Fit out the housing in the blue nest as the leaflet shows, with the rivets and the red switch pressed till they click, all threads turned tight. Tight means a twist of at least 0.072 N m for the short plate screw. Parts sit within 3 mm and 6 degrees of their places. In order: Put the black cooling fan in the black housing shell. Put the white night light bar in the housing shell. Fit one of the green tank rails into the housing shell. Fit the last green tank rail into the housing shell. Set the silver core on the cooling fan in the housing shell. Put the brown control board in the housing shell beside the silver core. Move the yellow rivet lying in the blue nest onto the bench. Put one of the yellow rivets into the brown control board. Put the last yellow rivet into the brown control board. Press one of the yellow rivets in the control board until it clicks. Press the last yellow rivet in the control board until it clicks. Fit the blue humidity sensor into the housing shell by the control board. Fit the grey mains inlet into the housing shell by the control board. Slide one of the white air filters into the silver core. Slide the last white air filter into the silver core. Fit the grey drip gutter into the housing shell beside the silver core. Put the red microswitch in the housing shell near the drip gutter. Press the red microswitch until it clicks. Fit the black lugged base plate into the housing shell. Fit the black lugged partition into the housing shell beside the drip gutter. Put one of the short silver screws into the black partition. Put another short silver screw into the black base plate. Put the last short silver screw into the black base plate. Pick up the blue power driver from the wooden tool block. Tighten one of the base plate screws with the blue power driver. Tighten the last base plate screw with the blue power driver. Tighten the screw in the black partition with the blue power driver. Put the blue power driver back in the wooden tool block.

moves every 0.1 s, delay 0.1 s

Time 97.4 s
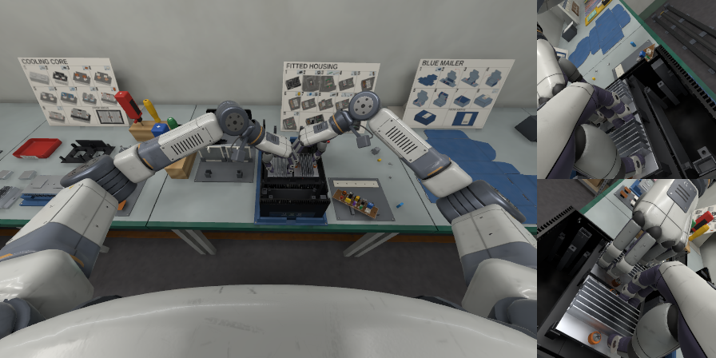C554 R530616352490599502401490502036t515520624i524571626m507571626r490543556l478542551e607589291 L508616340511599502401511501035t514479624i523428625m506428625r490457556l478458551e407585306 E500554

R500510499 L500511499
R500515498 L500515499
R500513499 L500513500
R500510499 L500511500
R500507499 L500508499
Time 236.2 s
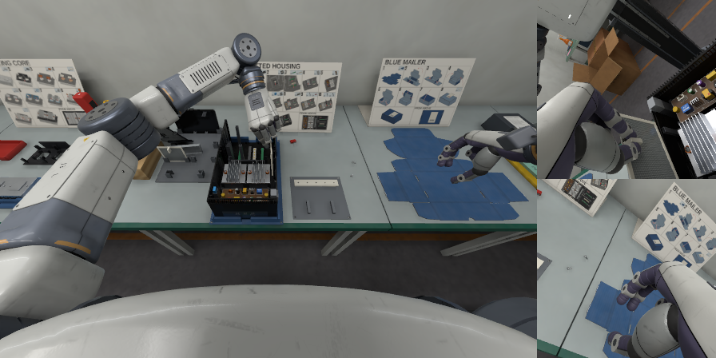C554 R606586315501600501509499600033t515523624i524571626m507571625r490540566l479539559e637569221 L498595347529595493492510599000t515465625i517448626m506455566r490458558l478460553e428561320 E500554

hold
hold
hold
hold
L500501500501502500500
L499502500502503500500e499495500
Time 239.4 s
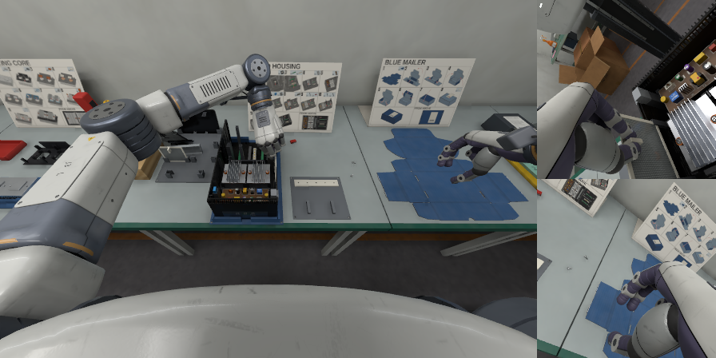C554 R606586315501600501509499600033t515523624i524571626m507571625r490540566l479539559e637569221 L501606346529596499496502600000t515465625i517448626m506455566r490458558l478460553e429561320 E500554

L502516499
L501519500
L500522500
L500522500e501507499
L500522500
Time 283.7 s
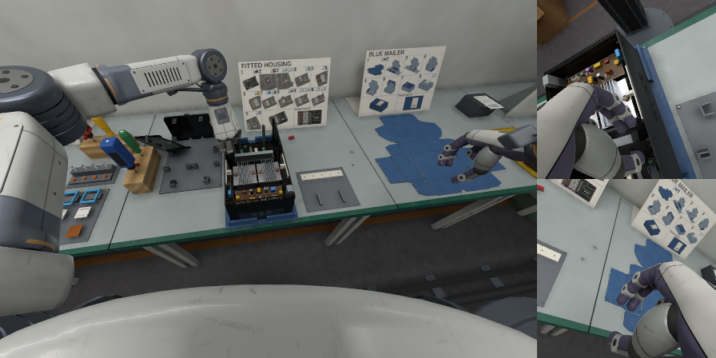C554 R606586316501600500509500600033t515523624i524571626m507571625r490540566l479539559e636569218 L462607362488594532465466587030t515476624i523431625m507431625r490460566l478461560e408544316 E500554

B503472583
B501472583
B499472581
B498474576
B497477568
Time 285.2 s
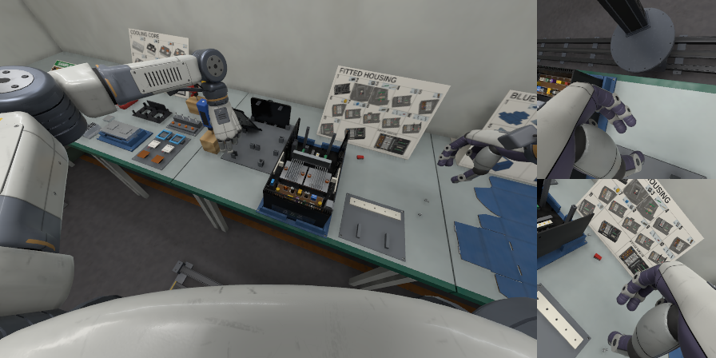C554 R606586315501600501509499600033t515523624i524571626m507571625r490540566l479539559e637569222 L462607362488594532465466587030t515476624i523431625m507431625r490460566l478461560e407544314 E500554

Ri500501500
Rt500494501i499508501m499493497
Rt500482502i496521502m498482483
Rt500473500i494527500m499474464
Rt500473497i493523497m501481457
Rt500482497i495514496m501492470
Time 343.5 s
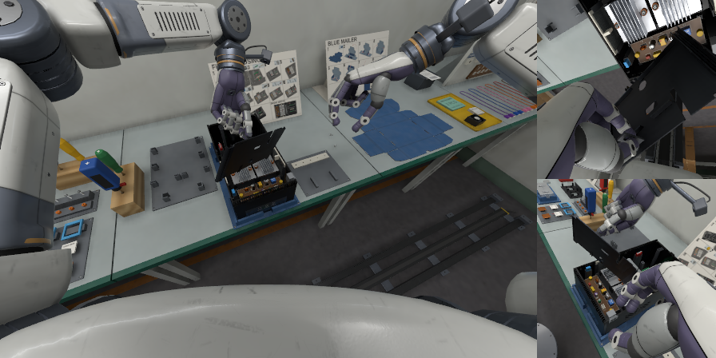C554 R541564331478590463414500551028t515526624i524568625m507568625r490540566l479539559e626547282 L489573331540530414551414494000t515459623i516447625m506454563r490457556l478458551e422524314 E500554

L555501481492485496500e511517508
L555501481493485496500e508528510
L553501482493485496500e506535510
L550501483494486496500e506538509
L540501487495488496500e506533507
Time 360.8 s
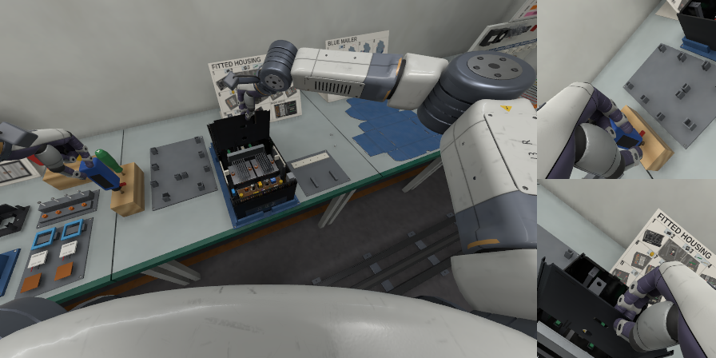C554 R482591376485599505452488587000t515539624i523554625m507551625r490543556l478542551e577541317 L391585317500600500509500400008t515470624i516436625m506457574r490460566l478461559e359564222 E500554

R499502500
R499502501500501500500
R500503500
R500504500
R500504500
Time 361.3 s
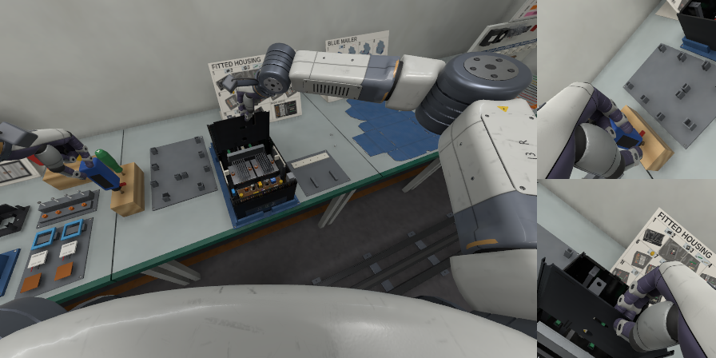C554 R481592376485599505452488587000t515539624i523554625m507551625r490543556l478542551e576542317 L391585317500600500509500400008t515470624i516436625m506457574r490460566l478461559e359564222 E500554

R500503500
hold
hold
hold
R500510500
R500520500
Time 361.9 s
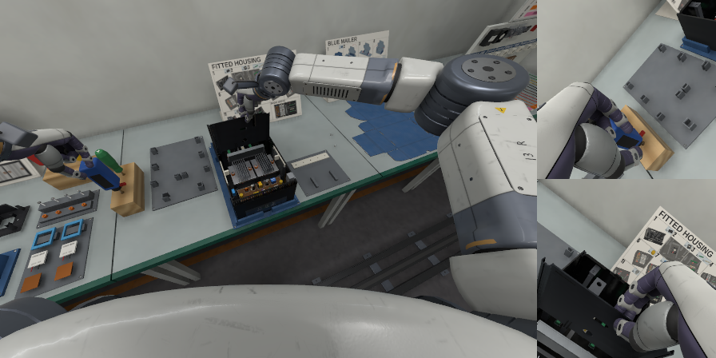C554 R481593376485599505452488587000t515539624i523554625m507551625r490543556l478542551e576542318 L391585317500600500509500400008t515470624i516436625m506457574r490460566l478461559e359564222 E500554

R500528500e500512501
R500527500e499510501
R500526500500499500500
R499526499
R499526500
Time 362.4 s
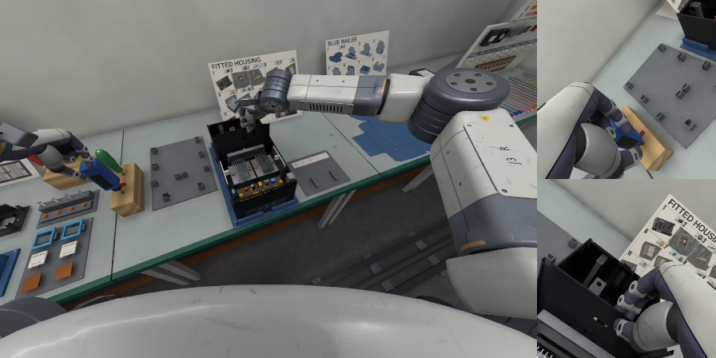C554 R481604376485599505452489587000t515539624i523554625m507551625r490543556l478542551e576548318 L391585317500600500509500400008t515470624i516436625m506457574r490460566l478461559e359564221 E500554

R500527500
R500527500
R500526500
R500518500t501510497i500496498
R500511500
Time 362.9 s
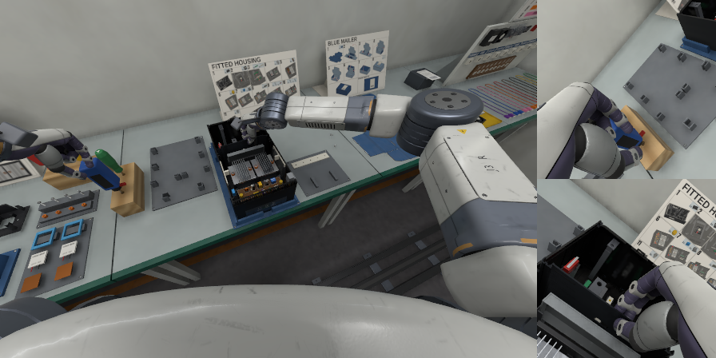C554 R481618376485599505452489587000t515539624i523554625m507551625r490543556l478542551e574556318 L391585317500600500509500400008t515470624i516436625m506457574r490460566l478461559e359564222 E500554

R500505500
R500505499
hold
hold
hold
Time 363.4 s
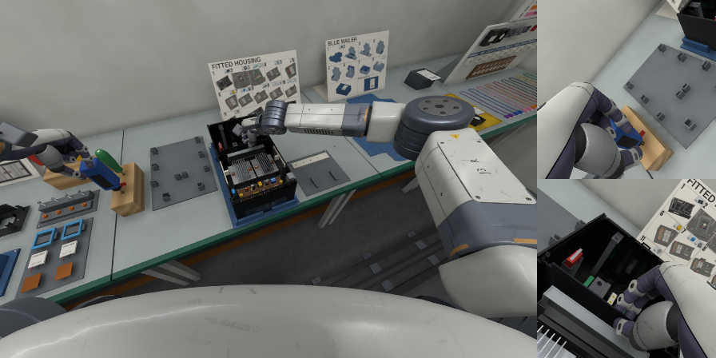C554 R481622376485599505452489587000t515540624i524554625m507551625r490543556l478542551e574559318 L391585317500600500509500400008t515470624i516436625m506457574r490460566l478461559e359564222 E500554

R499500500t501505498i499498499m499496498
R499500501t500499500i500499500m500499500
R499500501t500498500i500502500m500502500
R499500501t500499500i500501500m500501500e499498500
R499497501t500498500i500503500m500503500e500495500
R500494501t500494500i500505500m500507500r500499501l500500501e501494500
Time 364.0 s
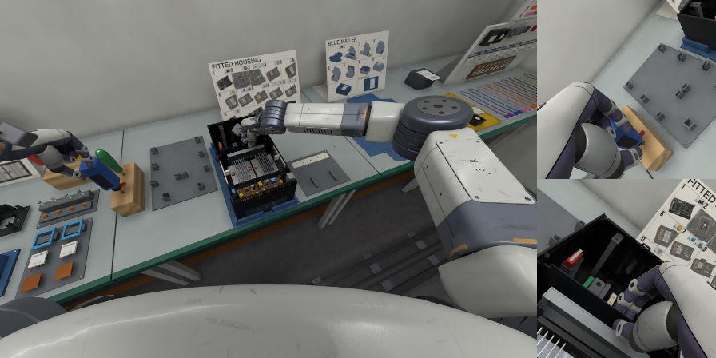C554 R481622376485599505452489587001t515538624i524556625m507553625r490543556l478542551e574559318 L391585317500600500509500400008t515470624i516436625m506457574r490460566l478461559e359564222 E500554

R500493500t500493500m500508500r500498503l501498503e501496500
R500492500t500491500i500505500m500507500r500499503l500499503e501495500
R500492500i500505500m499506500r500499506l501498505
R501491500t500497501r500499505l500500503
R500491500t500501501r500500504l500500503
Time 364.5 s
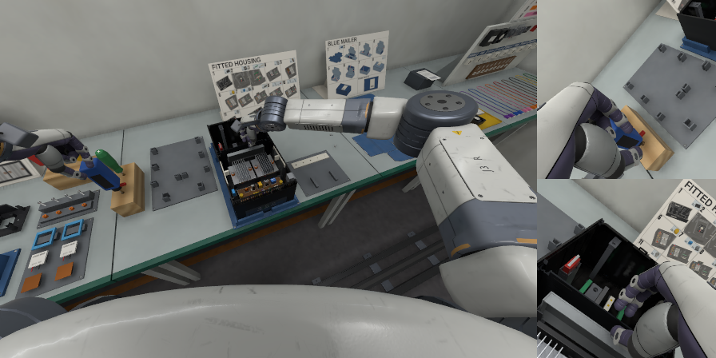C554 R481619376485599505452489587017t515530624i524562625m507562625r490542559l478541554e574556319 L391585317500600500509500400008t515470624i516436625m506457574r490460566l478461559e359564222 E500554

R500491500r500500502l500500502
R500491500r500500502
R500491501
R500491500l501500501
R500491500r500499501
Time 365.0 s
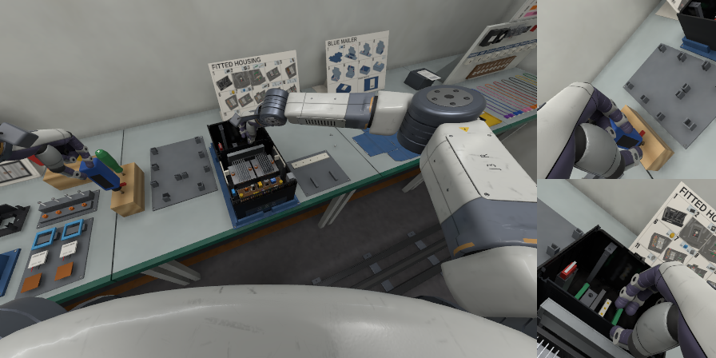C554 R481614376485599505452489587020t515529625i524564625m506565625r490541565l478540558e574554319 L391585317500600500509500400008t515470624i516436625m506457574r490460566l478461559e359564222 E500554

R500489501l501499501
R499486502
R496484506
R494485509
R495491508e493492501
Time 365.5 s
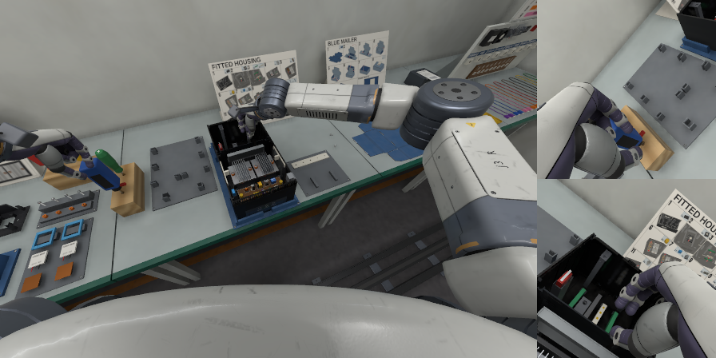C554 R480608377485599505452489587020t515530625i524564625m506565625r490540566l479539559e574551319 L391585317500600500509500400008t515470624i516436625m506457574r490460566l478461559e359564222 E500554

hold
hold
hold
B500500501
B501498506
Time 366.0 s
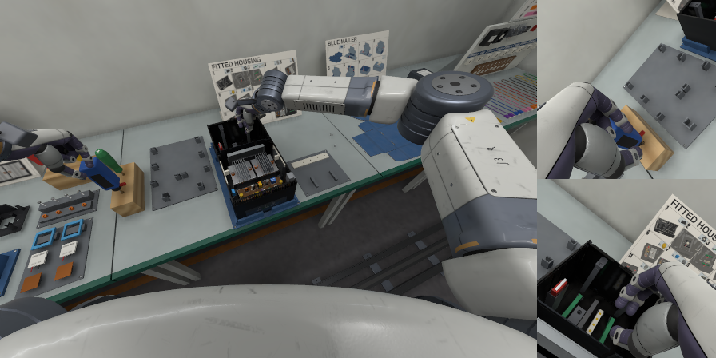C554 R479606379485599505452489587020t515530625i524564625m506565625r490540566l479539559e572549319 L391585317500600500509500400008t515470624i516436625m506457574r490460566l478461559e359564222 E500554

B502495516
B503491529
B504488541
B506485551
B507481561
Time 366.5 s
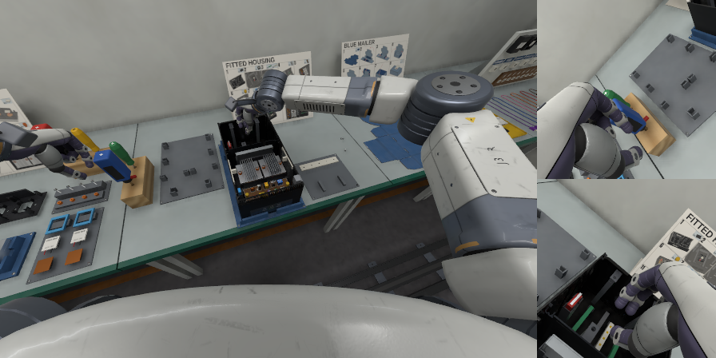C554 R479606379485599505452489587020t515530625i524564625m506565625r490540566l479539559e573549318 L391585317500600500509500400008t515470624i516436625m506457574r490460566l478461559e358564224 E500554

R500500501 B506477570
B505475576
B505473580
B504472581
B502472582
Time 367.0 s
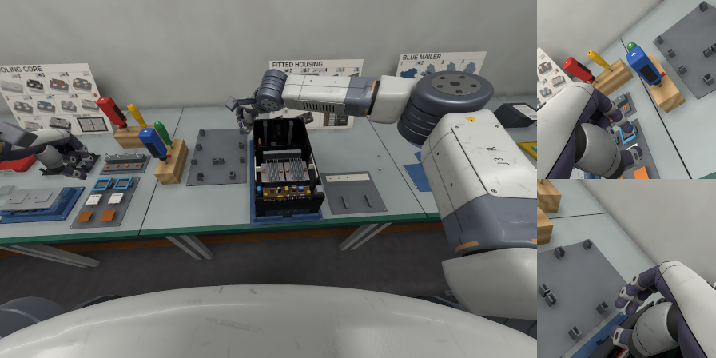C554 R479605379485599505452489587020t515530625i524564625m506565625r490540566l479539559e573549317 L391585317500600500509500400008t515470624i516436625m506457574r490460566l478461559e358564226 E500554

B500472583
B498474579
B497476574
B497478566
B496481558
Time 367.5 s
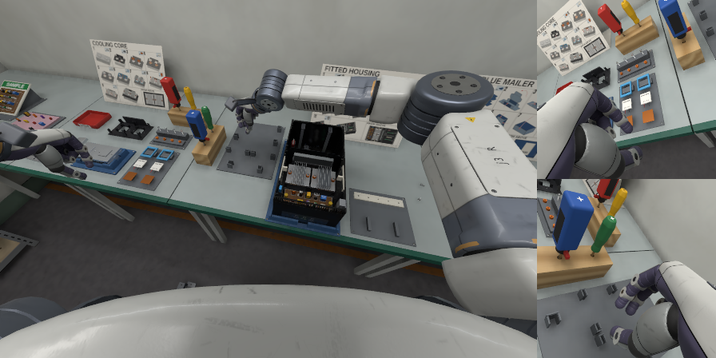C554 R479605379485599505452489587020t515530625i524564625m506565625r490540566l479539559e572549319 L391585317500600500509500400008t515470624i516436625m506457574r490460566l478461559e359564222 E500554

B496485548
B496489537
B497493525
B499496512
hold
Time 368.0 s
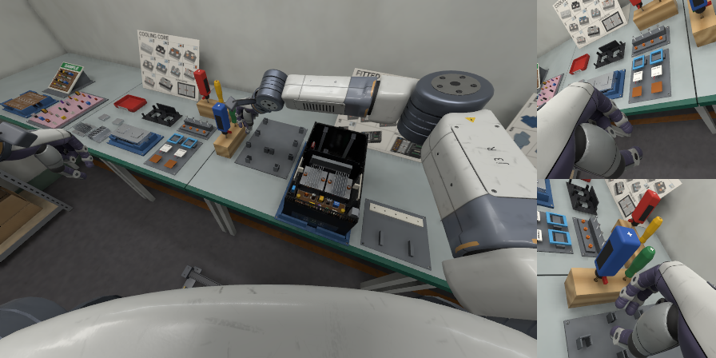C554 R479605380486599505452489587020t515530625i524564625m506565625r490540566l479539559e572549319 L391585317500600500509500400008t515470624i516436625m506457574r490460566l478461559e359564223 E500554

R501501502500500501500
hold
hold
hold
hold
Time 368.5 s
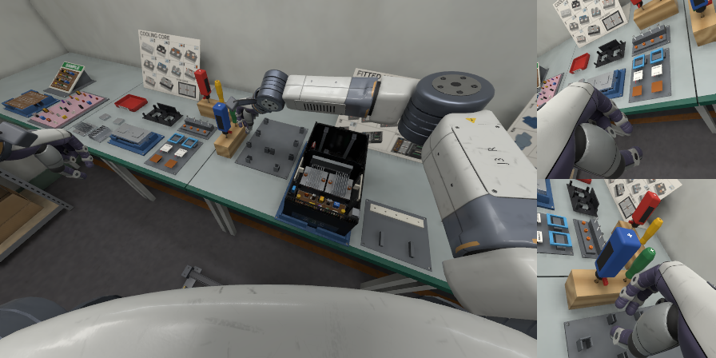C554 R479605379485599505452488587020t515530625i524564625m506565625r490540566l479539559e572549319 L391585317500600500509500400008t515470624i516436625m506457574r490460566l478461559e359564222 E500554

hold
Rt500499500
Rt500493501i499508502m500495496
Rt500480502i498523503m499482482
Rt500468500i494530501m499479464
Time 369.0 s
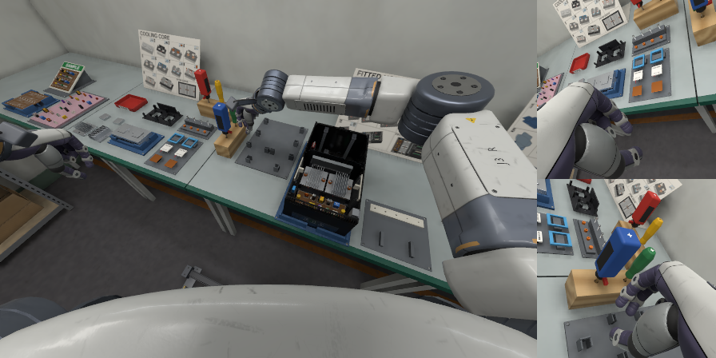C554 R479606379485599505452488587025t515525625i524570627m506561622r490540566l479539559e572549319 L391585317500600500509500400008t515470624i516436625m506457574r490460566l478461559e359564222 E500554

Rt500468498i494530497m499487459
Rt500477496i494519495m501497474
Rm501499488
Ri498503499m501500495
Ri499501500m500500496
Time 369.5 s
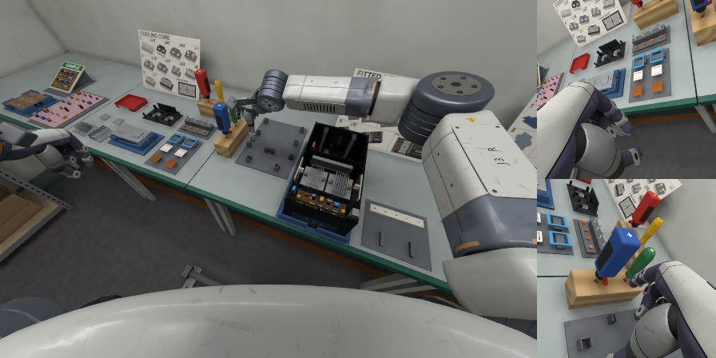C554 R479606379485599505452488587071t515488623i516605624m506543578r490540566l479539559e572549319 L391585317500600500509500400008t515470624i516436625m506457574r490460566l478461559e359564222 E500554

hold
hold
R511501502500499499500t500514502i500493502
R525503505501498498500t500517500i499489502
R541505508501497496500t500515497i500488501
R549506509501496495500t500510491i500489495e532498490
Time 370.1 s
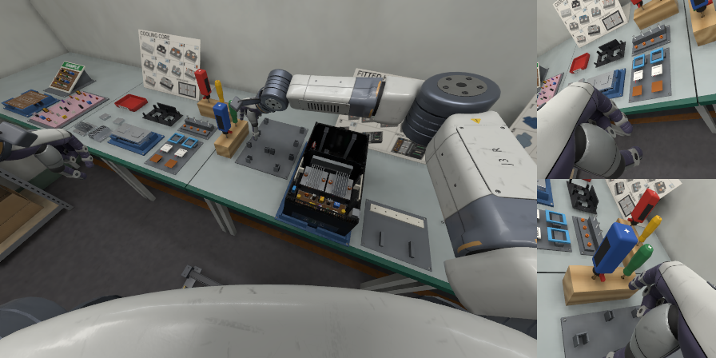C554 R484606380486599505450488586057t515499624i515599626m506543575r490540566l479539559e576549318 L391585317500600500509500400008t515470624i516436625m506457574r490460566l478461559e360564222 E500554

R555506510502496495500t501512484i500490491e535498488
R556506510502496495500t501510486i501488483e535498486
R557507510502495494500t501511491i501489487e532499486
R557507511501495494500t501510497i501490492
R556507511501496495500t501512499i501490498
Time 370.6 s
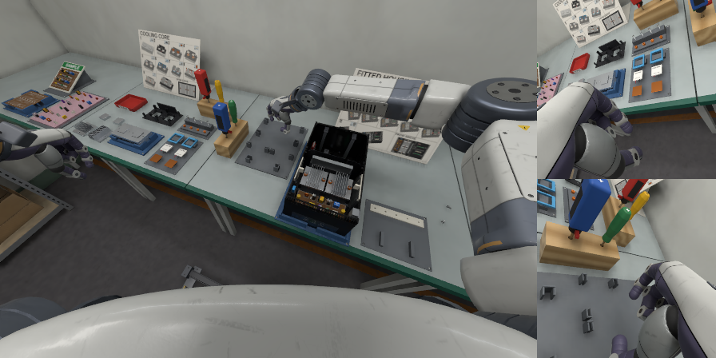C554 R510609385494600508443490582028t516517607i516578610m506543575r490540566l479539559e592548312 L391585317500600500509500400008t515470624i516436625m506457574r490460566l478461559e359564222 E500554

R557507511502496495500t501506500i501494500
R557507510502495495500t500499499i501497499m500500498r500500499l500500499
R556506510502495494500t500496500i501496500m500500499r500501500l500500501e522502484
R557507510502496494500t500499500i501495500l500500501e520504486
R557506511503496494500t500503500i500496500m500500501e518505487
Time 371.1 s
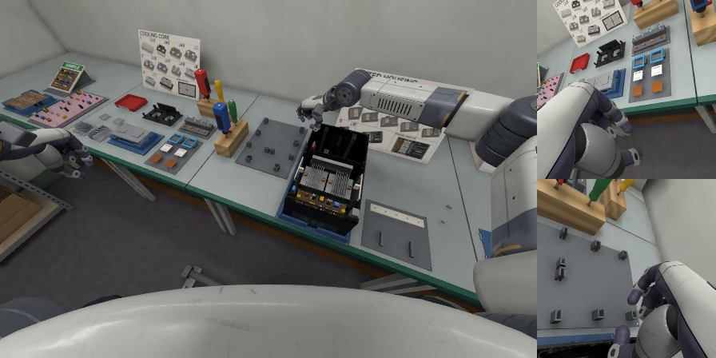C554 R538612390503599510436494577016t517525606i518568607m506543573r490540566l479539559e605551305 L391585317500600500509500400008t515470624i516436625m506457574r490460566l478461559e359564222 E500554

R556507510503496495500t500504500e517508486
R557507511503495495500t500502499i500497499l500500499e514509488
R557507510502495495500t500507498i501492497m500500498r500500497l500500498e511508490
R557507510503495495500t500501499i500498499m500501500r500499500l500500499
R556507510503496495500t500500501i499503501
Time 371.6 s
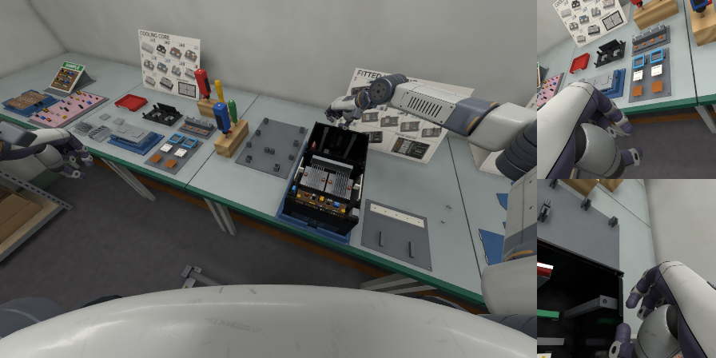C554 R567616395510598515430496572008t517529605i518562607m506543574r490541565l478539559e612555298 L391585317500600500509500400008t515470624i516436625m506457574r490460566l478461559e359564222 E500554

R557508510503496494500r500500501l501500501
R557508511503496494500m500500501
R555513510503495495500
R546525508503496496500
R535538506502497497500
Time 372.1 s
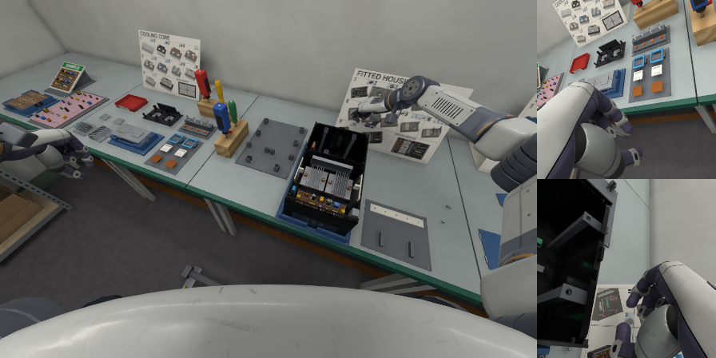C554 R596620401517596521425499566010t517529606i518565608m506544574r490540566l479539559e614561296 L391585317500600500509500400008t515470624i516436625m506457574r490460566l478461559e359564222 E500554

R520548504e483524510
R508550502e482524509
R501543501
R500531500501500499500
R500516500
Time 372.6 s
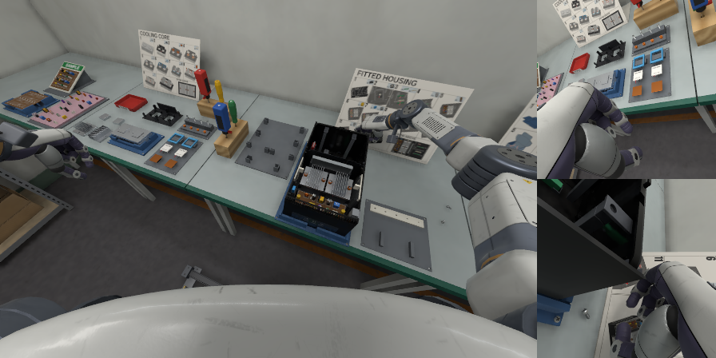C554 R605641402519595523423500564010t517529606i518565608m506544574r490540566l479539559e606573300 L391585317500600500509500400008t515470624i516436625m506457574r490460566l478461559e359564221 E500554

hold
R500501500
R500500500
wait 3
R501499501
hold
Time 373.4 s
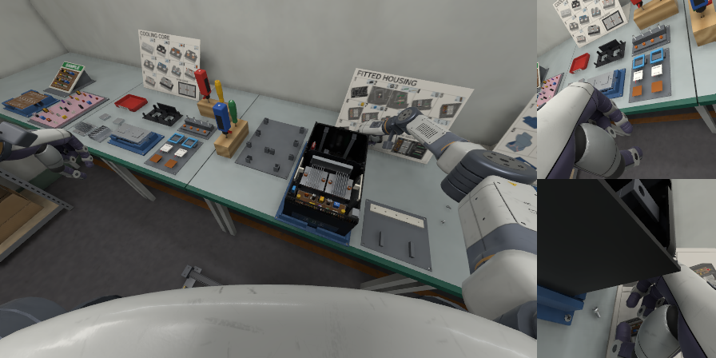C554 R605645402520595524423500564010t517529606i518565608m506544574r490540566l479539559e604575301 L391585317500600500509500400008t515470624i516436625m506457574r490460566l478461559e359564222 E500554

hold
hold
R496507496497504502500
R493513494496507503500
R493517494496507503500
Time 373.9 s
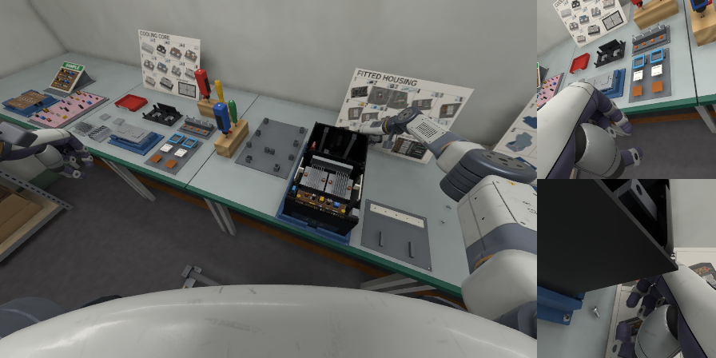C554 R605646402519595523424500565010t517529606i518565608m506544574r490540566l479539559e604575301 L391585317500600500509500400008t515470624i516436625m506457574r490460566l478461559e359564222 E500554

R496515496498504502500
R498515498
R499514499
R499514500
R500513500
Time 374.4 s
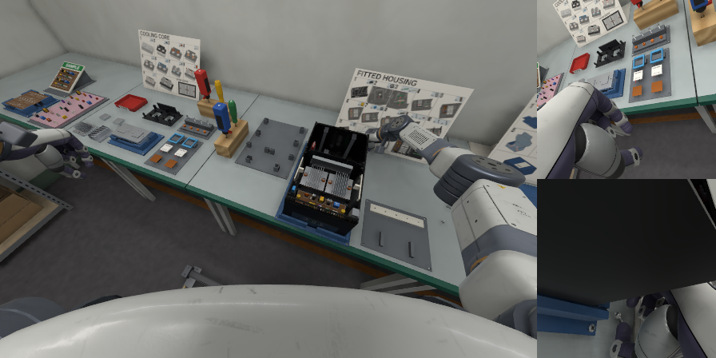C554 R603653400517597518429500570010t517529606i518565608m506544574r490540566l479539559e602579301 L391585317500600500509500400008t515470624i516436625m506457574r490460566l478461559e359564222 E500554

R500509500
hold
hold
Rt500505500i500496501
hold
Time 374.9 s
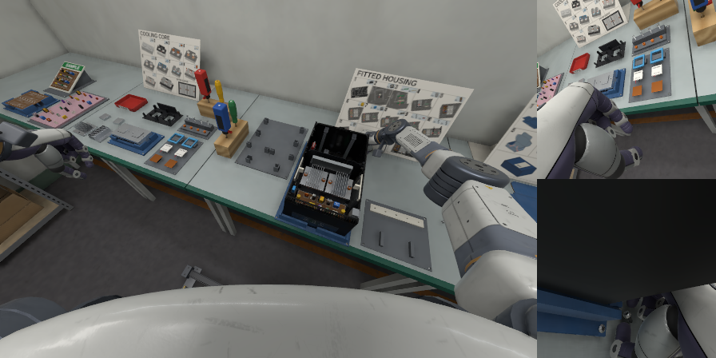C554 R603657400517597518429500570010t517529606i518564607m506544574r490540566l479539559e600581302 L391585317500600500509500400008t515470624i516436625m506457574r490460566l478461559e359564222 E500554

Ri500495500
Rt500502500i500495500
Ri500495500
Rt500502500i500495500
Rt500502500i500495501
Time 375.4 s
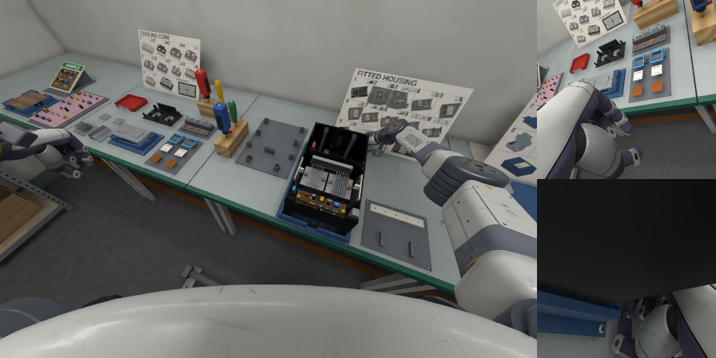C554 R603657400517597518429500570001t517535607i518557608m506544574r490540566l479539559e600581302 L391585317500600500509500400008t515470624i516436625m506457574r490460566l478461559e359564222 E500554

Rt500503500i500495500
Rt500500499i500499499
Rt501502497i501498497m500500497r500500498l500500498
Rt501503497i501497497r500500497
Rt501503499i501497500m500500497r500500497l501500497
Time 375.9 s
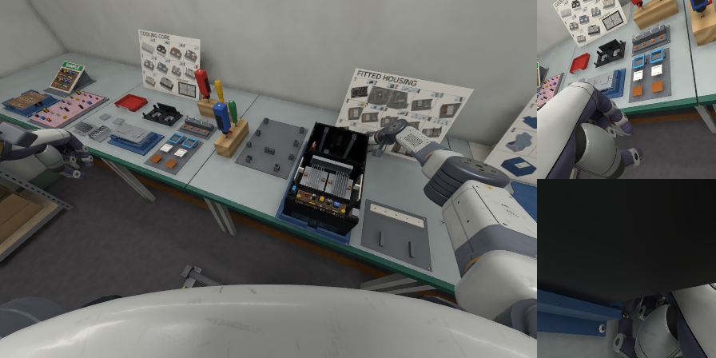C554 R603657400518597518429500570000t517535606i519555607m506544573r490540565l479539558e600581302 L391585317500600500509500400008t515470624i516436625m506457574r490460566l478461559e359564222 E500554

R500500500t500502500i500498500m500500497r500500497
R500497500m500500497r500500497l500500498
R500495500m500500497l500501498
R500491501r500501498
R500489500
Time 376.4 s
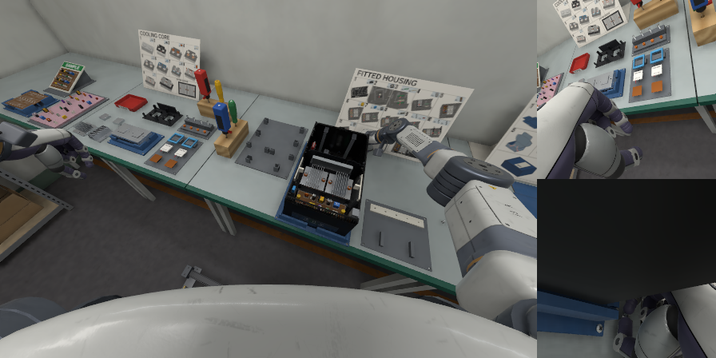C554 R603656400518597518429500570000t517535606i519555608m506544568r490540561l479540555e601581301 L391585317500600500509500400008t515470624i516436625m506457574r490460566l478461559e359564222 E500554

Rr500501500
hold
R500500500
hold
hold
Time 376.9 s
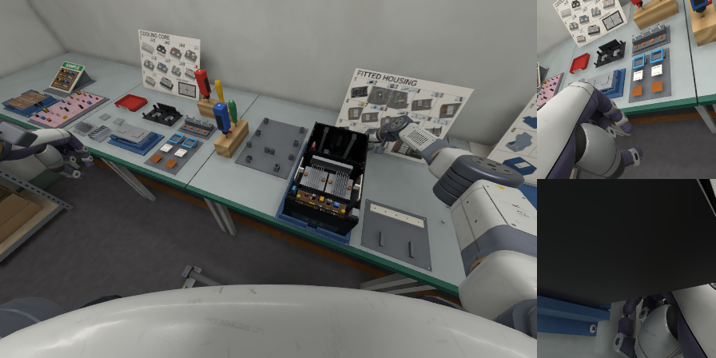C554 R603653400518597518428500570000t517535606i519555608m506544568r490541560l479540554e603579301 L391585317500600500509500400008t515470624i516436625m506457574r490460566l478461559e359564222 E500554

R500487500
R500473500e515480496
R501456500500501500500
R502449495499502500500
R508452484499508500500
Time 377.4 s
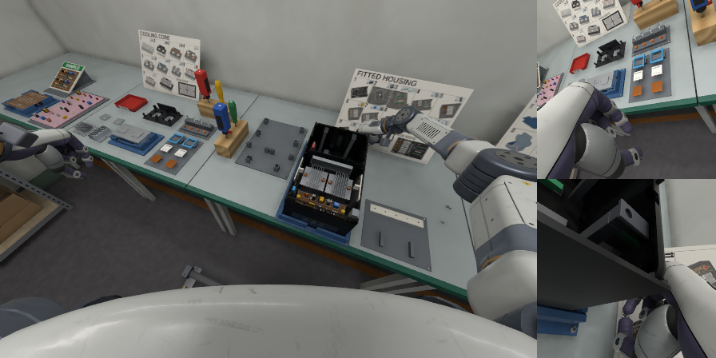C554 R603641400518597518429500571000t517535606i519555608m506544568r490541560l479540554e608573299 L391585317500600500509500400008t515470624i516436625m506457574r490460566l478461559e359564221 E500554

R514462471500514500500
R520478461500518500500
R520491458500520501500
R520499458500521501500t500503499i500497498m500500499r500501499
R519501459500521501500m500501498r499501498l500501499e523486462
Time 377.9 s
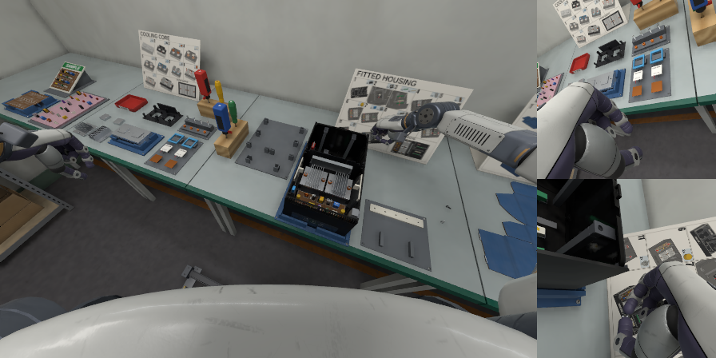C554 R611628384522597512450500587000t517535606i519555608m506544567r490541560l479540554e625559283 L391585317500600500509500400008t515470624i516436625m506457574r490460566l478461559e359564222 E500554

R520502458500521500500t501504499i501496498m500501498l500501498
R520506458499520500500m500501498r500501497
R519520462499518500500t501504498i501495497m500500498l500501498
R516536469499515501500m500500498r500501498
R509549482500510500500
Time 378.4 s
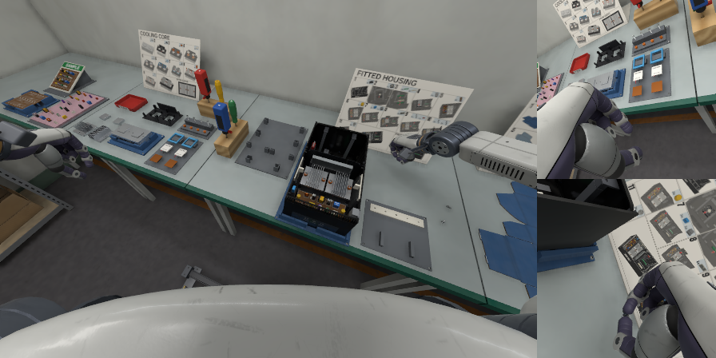C554 R621633363525597504481500598000t518536606i519555608m506545564r490543557l478542552e635555265 L391585317500600500509500400008t515470624i516436625m506457574r490460566l478461559e359564222 E500554

R504552493t500502499i501497498m500500501r499500500l500499500
R500547499m500500502r500499502l501499502
R500535500m500499503r500499503
R499522500t500503499
R500512500t500502500i500497499
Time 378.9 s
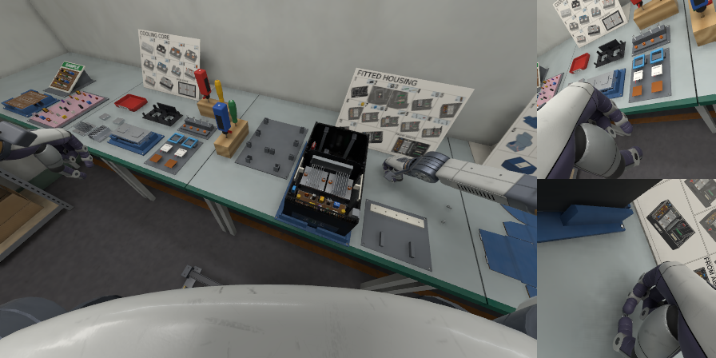C554 R623654360525597503487501599000t518536606i519555608m506544566r490542559l479541553e633562267 L391585317500600500509500400008t515470624i516436625m506457574r490460566l478461559e359564222 E500554

R500506500m500500501l500499501
hold
Rm500500501r500500501
hold
hold
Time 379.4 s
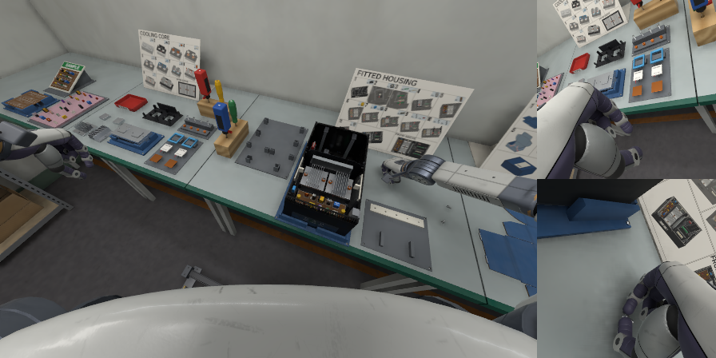C554 R622656360525597503487500599000t517535607i519554608m506544567r490542560l478540554e633564268 L391585317500600500509500400008t515470624i516436625m506457574r490460566l478461559e359564222 E500554

hold
hold
Rt500501500i500499500
Rt500499500i500501500
Rt500496500i500503500
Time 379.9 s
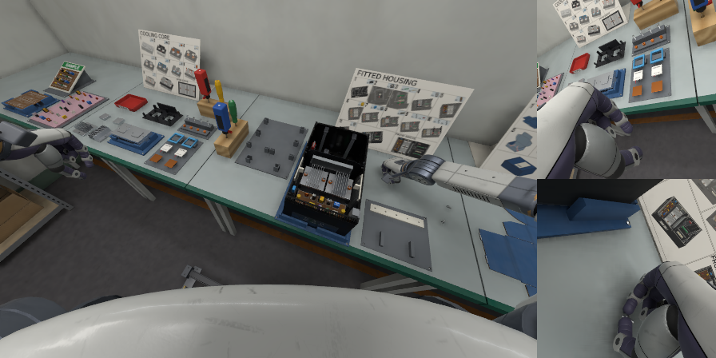C554 R622656360525597503487500599000t517535607i519554608m506544567r490542560l478540554e633564268 L391585317500600500509500400008t515470624i516436625m506457574r490460566l478461559e359564222 E500554

Rt500494500i499506500
Rt500493501i499510500m500500502r500500502l500500502
Rt500498500i498510500m500499504r500498503l500499504
R500500500i499507500r500498503
R500499500i499504500m500500504r500499503l501499502
